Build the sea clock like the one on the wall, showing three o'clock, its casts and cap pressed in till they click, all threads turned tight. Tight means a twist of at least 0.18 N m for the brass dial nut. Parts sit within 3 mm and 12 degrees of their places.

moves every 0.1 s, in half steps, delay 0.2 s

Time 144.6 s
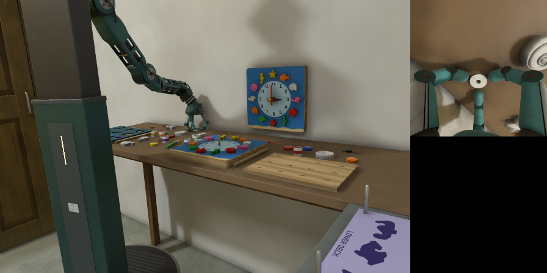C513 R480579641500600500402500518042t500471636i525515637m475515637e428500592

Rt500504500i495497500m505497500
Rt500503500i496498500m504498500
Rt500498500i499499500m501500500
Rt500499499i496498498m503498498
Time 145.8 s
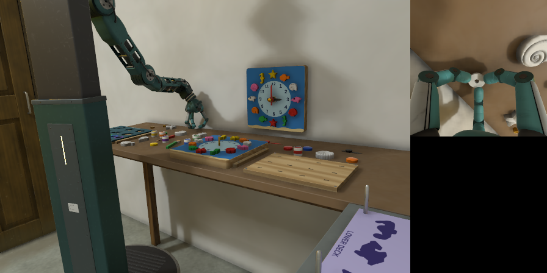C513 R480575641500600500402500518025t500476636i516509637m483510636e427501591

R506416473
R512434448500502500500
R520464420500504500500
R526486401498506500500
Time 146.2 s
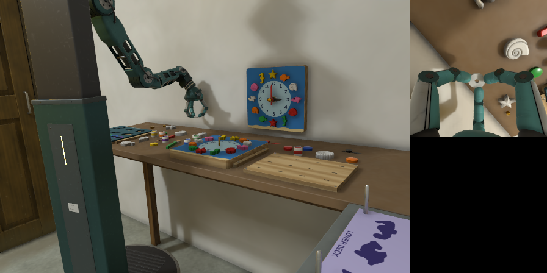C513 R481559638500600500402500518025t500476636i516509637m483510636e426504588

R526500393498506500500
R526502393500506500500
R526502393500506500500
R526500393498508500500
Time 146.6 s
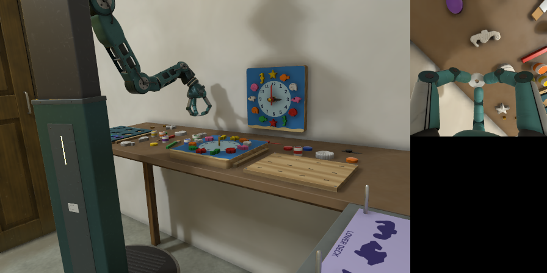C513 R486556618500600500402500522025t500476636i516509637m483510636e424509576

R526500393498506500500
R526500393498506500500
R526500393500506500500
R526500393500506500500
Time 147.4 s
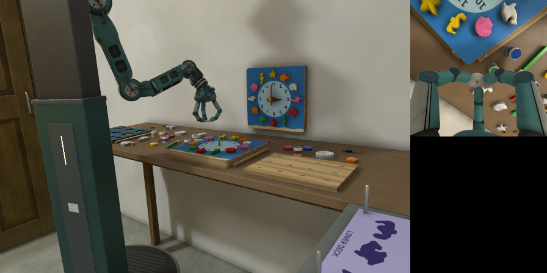C513 R497556573500600501405499531025t500476636i516509637m483510636e420515557

R527500395500506500500
R527500395500506498500
R527500395498506498500
R525500397498506500500
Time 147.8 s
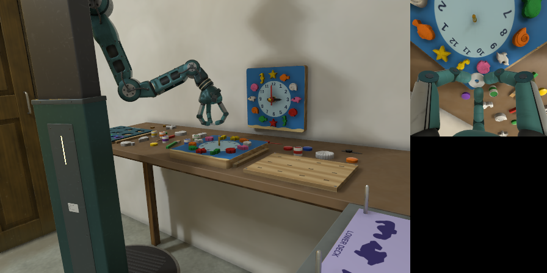C513 R502556551500600501406499535025t500476636i516509637m483510636e422515552

R521504414498506500500
R515510437
R509520464500502498500
R504524483
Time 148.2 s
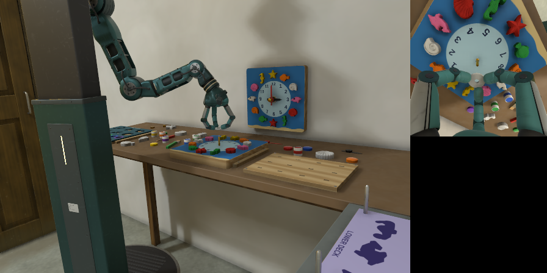C513 R507557531500600500408500539025t500476636i516509637m483510636e427513546

R501518494
R502510498
hold
hold
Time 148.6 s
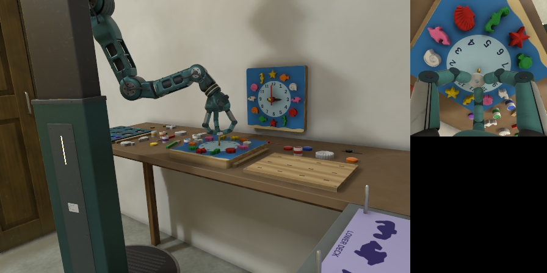C513 R508560528500600500408500539025t500476636i516509637m483510636e427513545

hold
R494506503
R491514505
R493522505
R496528503
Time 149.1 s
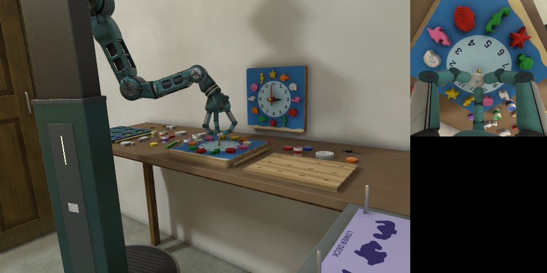C513 R508561528500600500408500539025t500476636i516509637m483510636e427513545

R500536500
R500538500
R500532500
R500520500
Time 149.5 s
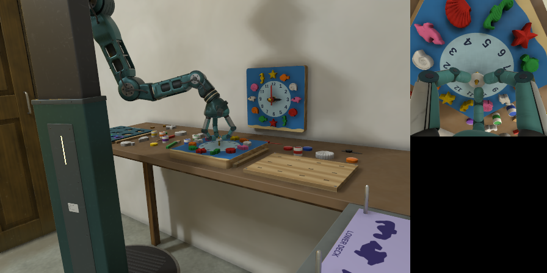C513 R507567528500600500408500539025t500476636i516509637m483510636e425513545

hold
R500502500
hold
hold
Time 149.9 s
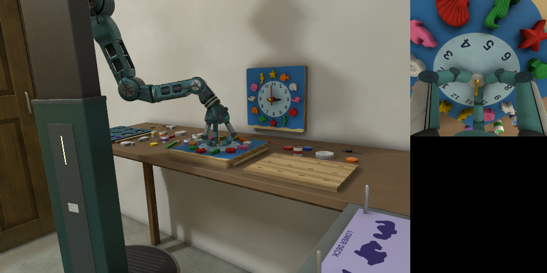C513 R507572528500600500408500539025t500476636i516509637m483510636e425513545

Rt500502499i498498499m502498499
Rt500499500i499500500m501500500
Ri501501500m499501500
Rt500498500i502501500m498501500
Rt500497500i504502500m496502500
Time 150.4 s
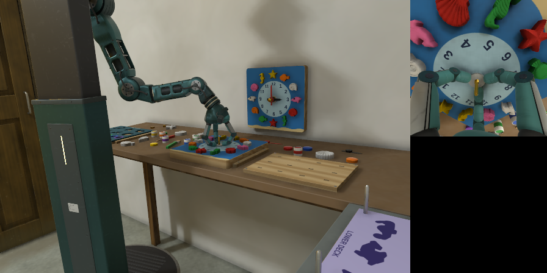C513 R507572528500600500408500539025t500476636i516509637m483510637e425513545

Rt500496500i507504500m494503500
Rt500498500
hold
Rt500501500
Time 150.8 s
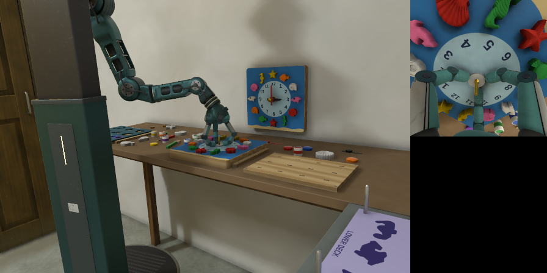C513 R507572528500600500408500539035t500472636i521512637m479512637e425513545

hold
R500488500
R500468500
R500448500t500501500i499499500m501500500
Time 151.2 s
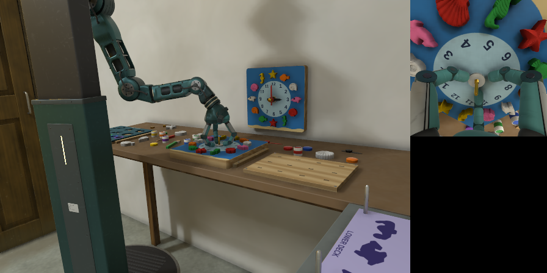C513 R507572528500600500408500539038t500473636i524514637m477513637e425513545

R500438500
R492446511500498502500
R479464534500494502500
R461484561500488502500
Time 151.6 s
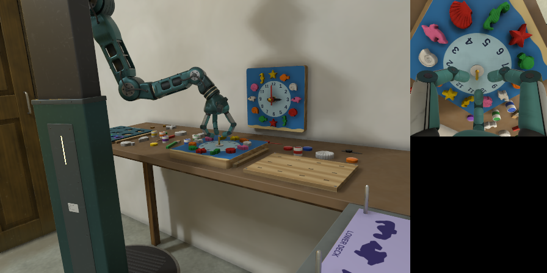C513 R507561528501600500408501539036t500473636i523513637m477513637e426513545

R448494583500482500500
R439498594500480500500
R440500598500478500500
R440502598500478502500
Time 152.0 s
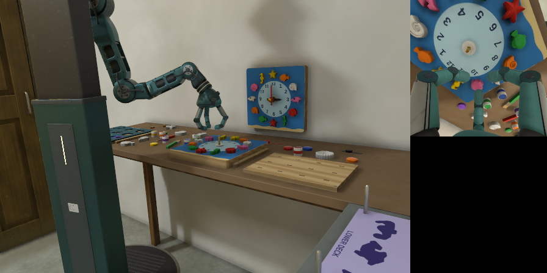C513 R498557542500600500405500530036t500474636i523513637m477513636e419515548

R440502596500480502500
R440500596502480500500
R440500596502480500500
R440500596502478502500
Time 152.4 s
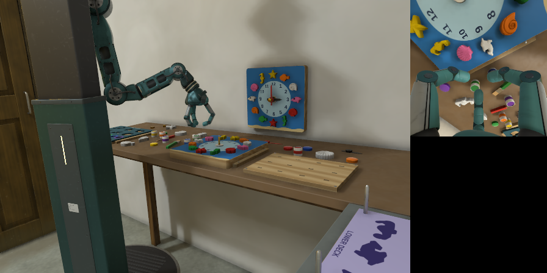C513 R486557562500600499401500515036t500474636i523513637m477513636e407517551

R442500596500478502500
R442502596500480502500
R442502596502480502500
R440500596502480502500
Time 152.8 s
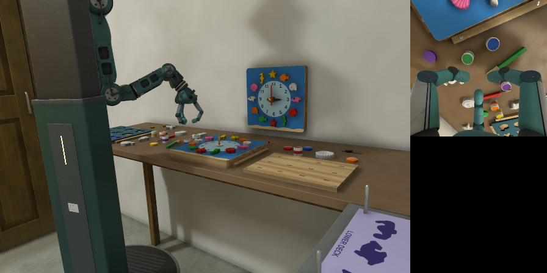C513 R473557582501600499400501500036t500474636i523513637m477513636e401517550

R440500596502478502500
R440500598502478500500
R440500598500480500500
R440500596500480502500
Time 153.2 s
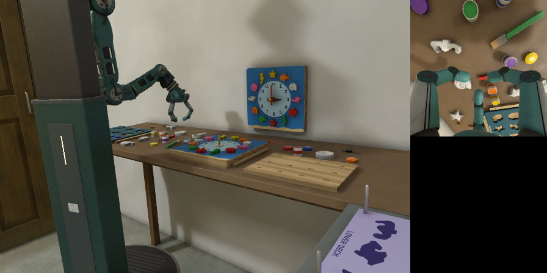C513 R461558602500600499401500485036t500474636i523513637m477513636e401517551

R442500596502480502500
R442500596502478502500
R440500596500478502500
R440500596500480502500
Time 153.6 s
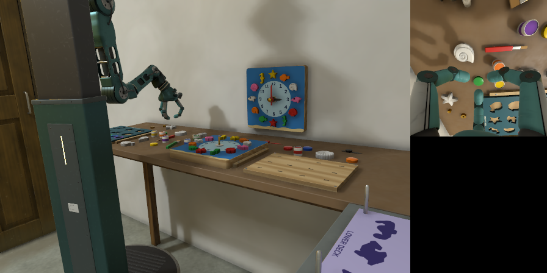C513 R448558622501600500404501470036t500474636i523513637m477513636e404517558

R440500596502480502500
R440500596502480500500
R440498596502478500500
R440498596500478502500
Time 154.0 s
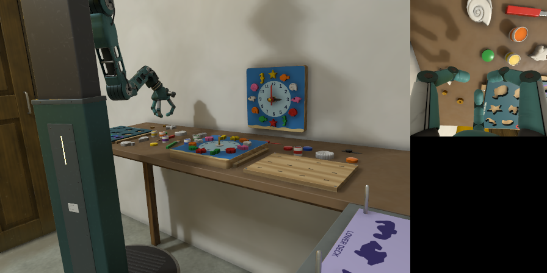C513 R436558642500600500410500456036t500474636i523513637m477513636e405515570

R442500596500480502500
R442500596502480502500
R443502591502480500500
R449508578502482500500
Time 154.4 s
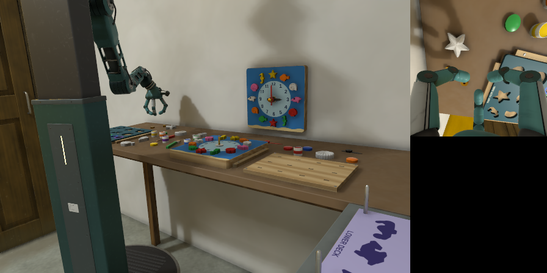C513 R423558662500600499418500443036t500474636i523513637m477513636e403509586

R464520556502486500500
R479536534500492502500
R489552518
R495558509
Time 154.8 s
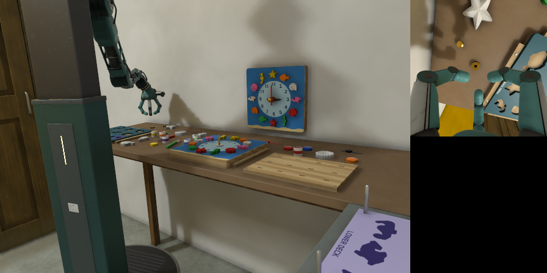C513 R414561677501600500425500434036t500474636i523513637m477513636e400502599

R500552502502500500500
R500534500
R500518500
hold
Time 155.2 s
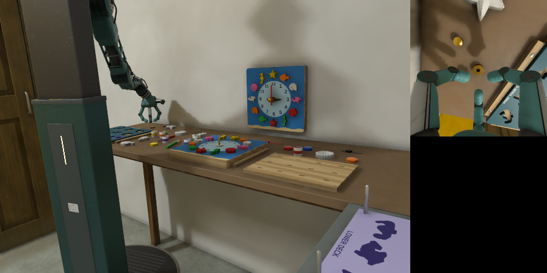C513 R413572679500600499425499434036t500474636i523513637m477513636e400499603

hold
R502500500
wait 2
R506516497
R512530496500502500500
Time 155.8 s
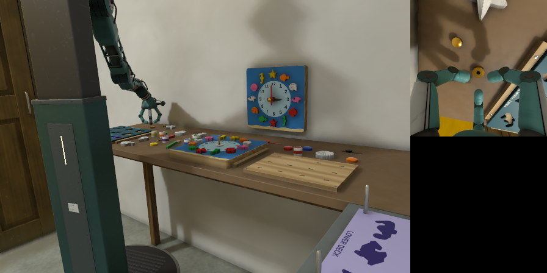C513 R413573679500600500425500434036t500474636i523513637m477513636e400498603

R510532499
R504524501
R500514500
hold
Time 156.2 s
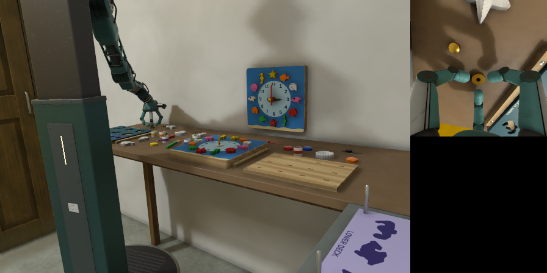C513 R414578678500600500425500434036t500474636i523513637m477513636e400497605

hold
Rt500502500i497499500m502499500
Rt500508500i493496500m507496500
Rt500503500i498499500m502499500
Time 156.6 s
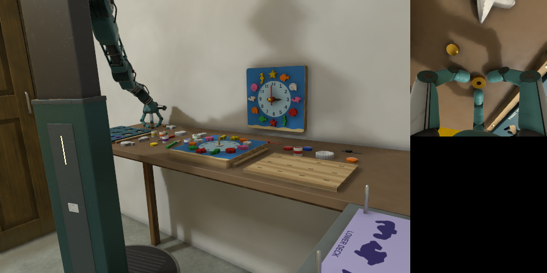C513 R414579678500600500425500434036t500474636i523513637m477513636e400496606

Rt500502499i497498498m504498498
Rt500499500i498499500m502499500
Rt500503500i496498500m504498500
Rt500504501
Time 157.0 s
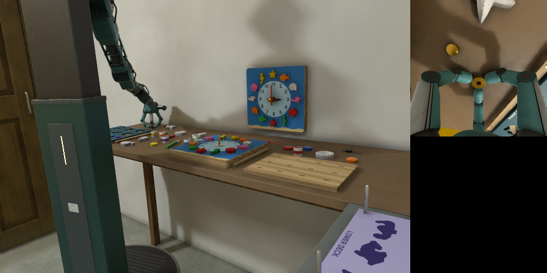C513 R414579678500600500425500434026t500478636i518511636m482511636e400496606

Rt500505500i496498500m504498500
Rt500500499i498499499m501499499
Rt500501498i496498497m504498497
Rt500504496i493496495m507496495
hold
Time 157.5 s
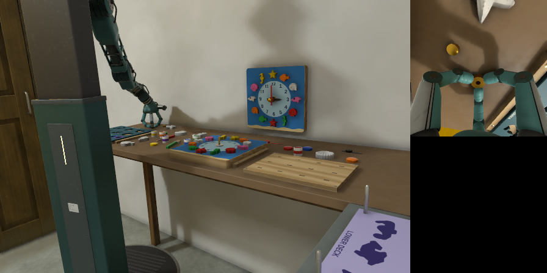C513 R414579678500600500425500434022t500480637i516509637m484509637e400496606

R500498500
R500490500t500504498
R500482500
R500470498
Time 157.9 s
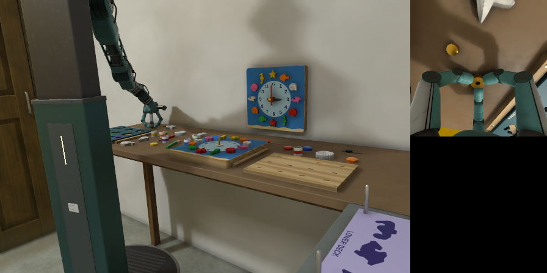C513 R414579678500600500425500434020t500480635i515509636m485509636e400496606

R497458496
R491442491500496500500
R479432481500492500500
R460446464500480500500
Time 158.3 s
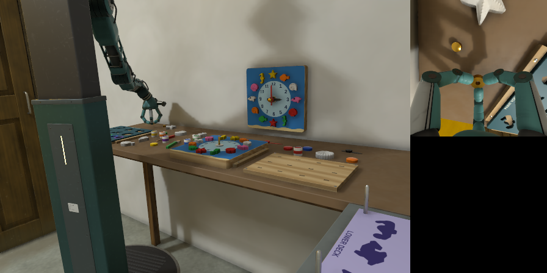C513 R414572678500600500425500434020t500480636i515509636m485509636e400499602

R444468448500470500500
R432484437498462500500
R427490432498462500500
R425492432500462500500
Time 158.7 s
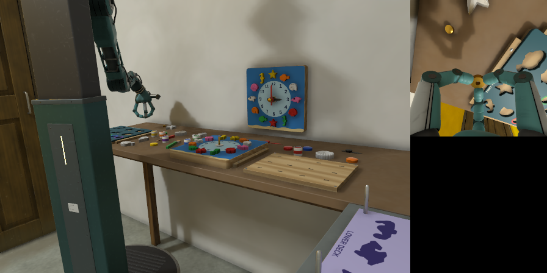C513 R405562670500600501436501423020t500480636i515509636m485509636e398506592

R425494432500462500500
R425492432498462500500
R425492432498462502500
R427492432498462502500
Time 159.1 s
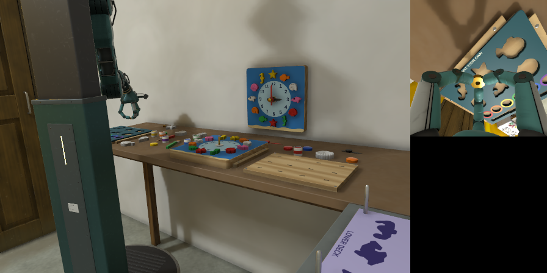C513 R389560656501600501460501408020t500480636i515509636m485509636e395513577

R427494432500462502500
R425492432500462500500
R425492432498462500500
R425492432498462500500
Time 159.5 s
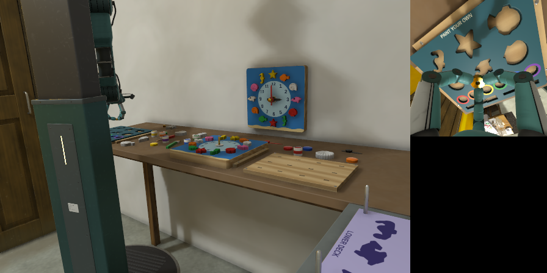C513 R374559641500600501487501401020t500480636i515509636m485509636e394516565

R425492432498462502500
R425492432498464502500
R427492434498464500500
R425492432500462500500
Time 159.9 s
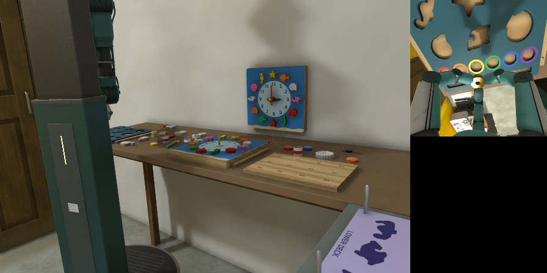C513 R358557627500600500514500401020t500480636i515509636m485509636e395517557

R425492432498462502500
R425492432498462502500
R425492434498462500500
R425492434500462500500
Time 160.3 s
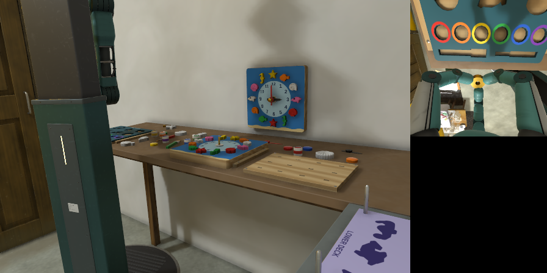C513 R343555613500600500540500409020t500480636i515509636m485509636e396517553

R425492432498462502500
R425492432498462502500
R430492436498464500500
R444494448498472500500
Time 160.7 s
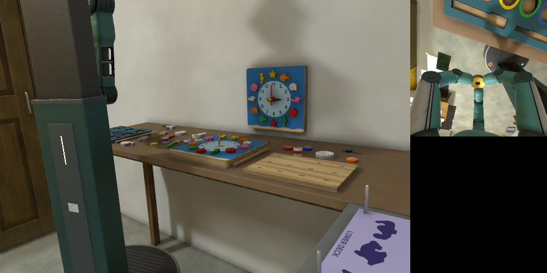C513 R327554599500600500564500423020t500480636i515509636m485509636e393517553

R458494462498480502500
R479498481500488502500
hold
hold
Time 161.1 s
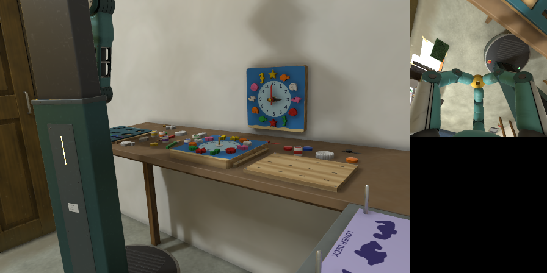C513 R316553589500600500577500437020t500480636i515509636m485509636e388516554

R502498502498502500500
hold
hold
hold
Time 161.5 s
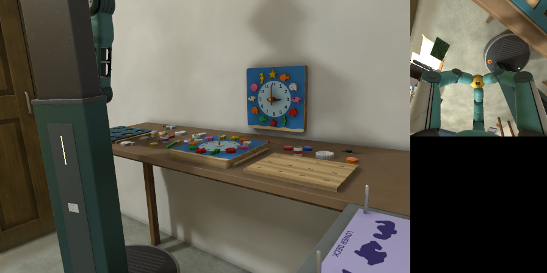C513 R316552589500600500578500437020t500480636i515509636m485509636e388516554

R500502500
Re504488497
Re508478497
Re510470497
Re510468497
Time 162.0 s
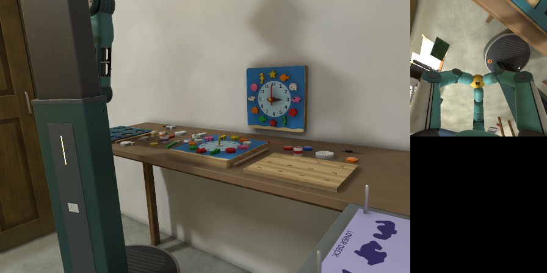C513 R316553589500600500577500437020t500480636i515509636m485509636e388516554

Re510462497
Re510460497
Re508460497
Re508464497
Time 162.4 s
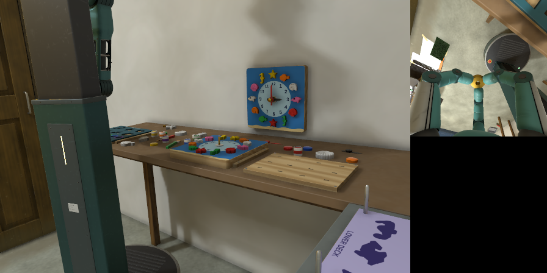C513 R316553589500600500578500437020t500480636i515509636m485509636e389509554

Re506468497
R500498500e504476497
Re502482500
hold
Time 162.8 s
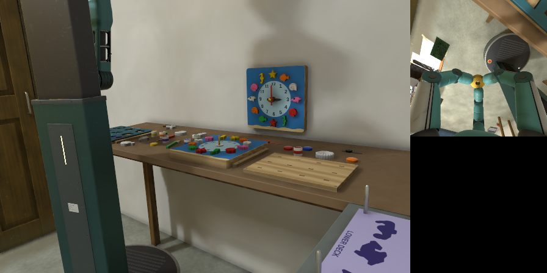C513 R316553589500600500577500437020t500480636i515509636m485509636e391501553

hold
hold
hold
hold
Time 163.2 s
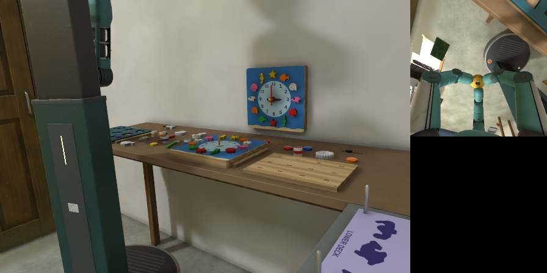C513 R316553589500600500578500437020t500480636i515509636m485509636e391499553

B497500496
B491500488
B482500476
B473501465
B464501454
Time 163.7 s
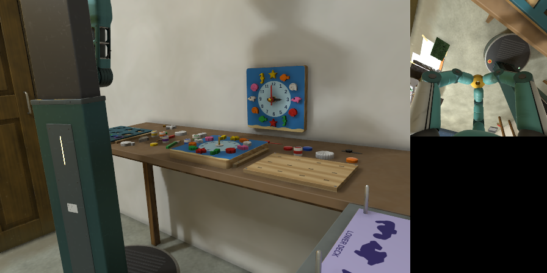C513 R316553589500600500577500436020t500480636i515509636m485509636e391499552

B457502445
R500500498 B450503437
R500500500 B445504429
B441504426
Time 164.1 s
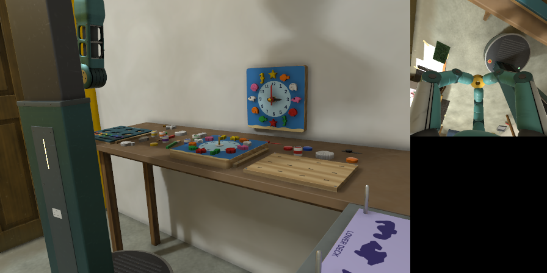C513 R318553585500600500568500427020t500480636i515509636m485509636e387499539

B438504422
B437505419
B436505417
B436505419
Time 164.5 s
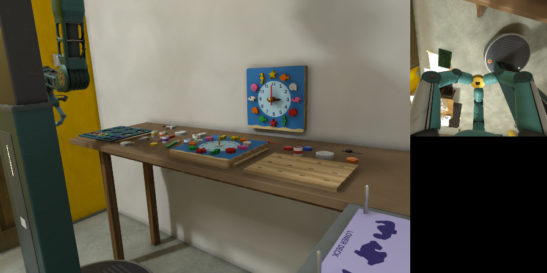C513 R320553578500600500551500414020t500480636i515509636m485509636e378499519

R500500502t500503499i494496495m506496496 B438505423
B442505426
B446504432
B451503441
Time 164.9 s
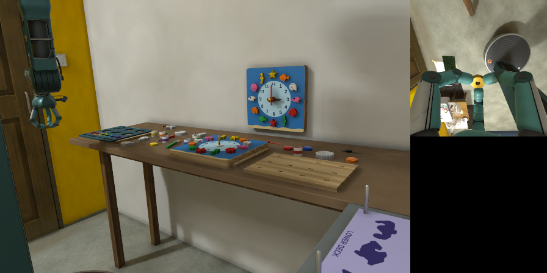C513 R320552571500600500529500404020t500480636i515509636m485509636e362499499

B458503448
R500500502 B466502457
B474502467
B483501480
